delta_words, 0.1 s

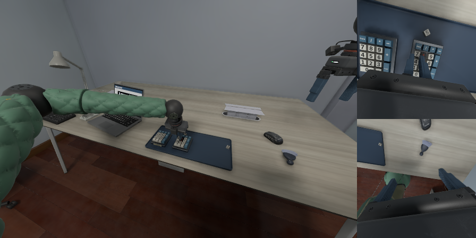R 499 148 374, 0 100 0, 100 0 6, 110. L 0 439 526, 11 95 28, 93 0 -36, 13. Camera 1239, 0 53 85, 100 0 0

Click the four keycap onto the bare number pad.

R right 0 tipaway 0 L down 6 tipaway 0 close 13
